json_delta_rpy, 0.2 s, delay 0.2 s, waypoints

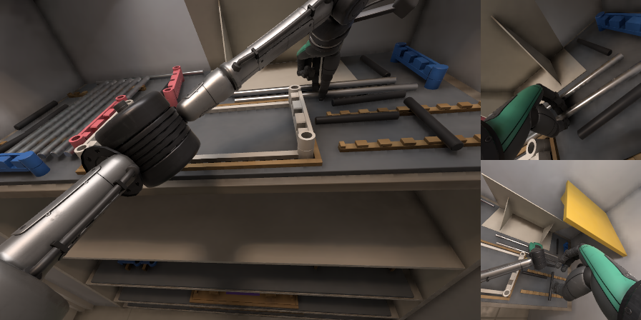R 570 8 352, 0 0 -100, 100 0 0, 27, tips 15 26 124, 24 68 125, 6 68 125, -10 40 67, -21 39 59. L 750 62 27, 1 1 -100, -96 -28 -1, 13, tips 15 -32 125, 24 -60 125, 6 -60 125, -10 -40 66, -22 -39 60. Base. Head 22 23. Camera 236 35 264, 67 35 -65, 36 -93 -13

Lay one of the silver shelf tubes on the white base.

{"right": {"position": {"x": 0.6, "y": 0.0, "z": -0.6}, "thumb": {"thumb_x": 0.0, "thumb_y": -0.4, "thumb_z": 0.2}, "index": {"index_x": 0.0, "index_y": -0.1, "index_z": 0.2}, "middle": {"middle_x": 0.0, "middle_y": 0.2, "middle_z": 0.1}, "ring": {"ring_x": 0.1, "ring_y": 0.2, "ring_z": -0.5}, "little": {"little_x": -0.1, "little_y": 0.0, "little_z": -0.5}}, "left": {"position": {"x": 0.4, "y": 0.1, "z": 8.4}, "rotation": {"roll": 0.0, "pitch": -0.4, "yaw": 0.1}, "grip": 0.00, "thumb": {"thumb_x": 1.9, "thumb_y": -16.4, "thumb_z": -4.9}, "index": {"index_x": -0.9, "index_y": 5.0, "index_z": -1.9}, "middle": {"middle_x": 0.0, "middle_y": 5.0, "middle_z": -2.9}, "ring": {"ring_x": 0.0, "ring_y": 0.0, "ring_z": -2.4}, "little": {"little_x": 1.0, "little_y": 0.0, "little_z": -1.9}}}
